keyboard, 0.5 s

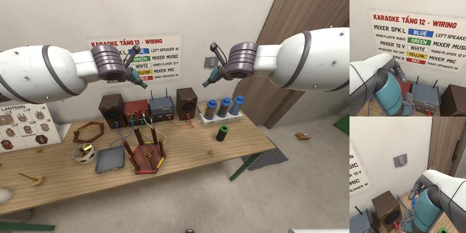R 173 306 559, -43 82 37, 64 0 77, 15, tips 24 34 133, 26 83 135, 9 55 93. L -172 313 556, 44 82 36, 65 -1 -76, 15, tips 24 -34 133, 26 -83 135, 9 -54 93. Base. Head 0 45. Camera 743, 0 71 71, 100 0 0

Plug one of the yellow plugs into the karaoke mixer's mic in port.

B 40 -72 5.3
